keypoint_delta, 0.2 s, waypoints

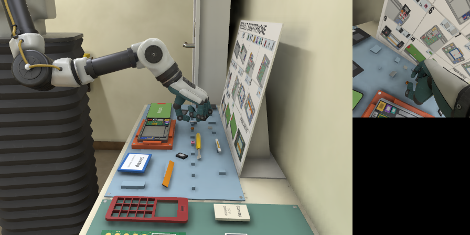R 47 283 749, 0 100 7, 100 0 -5, 6, tips 18 32 107, 18 62 108, 6 44 74, -10 40 66, -21 40 59. Base. Camera 1132, 0 34 94, 100 0 0

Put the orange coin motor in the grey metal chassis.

R499507501505500500496500501t500500500i500500500m500500500r500501499l500500500 B500500500
